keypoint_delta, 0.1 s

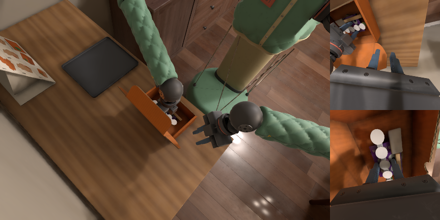R 91 830 375, 0 100 0, 72 0 70, 34. L 198 682 218, -42 91 -2, 26 10 -96, 29. Base. Camera 866, 10 90 42, 99 -11 0

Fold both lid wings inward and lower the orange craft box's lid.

R499500502500501500500501500 L500500500 B500500500
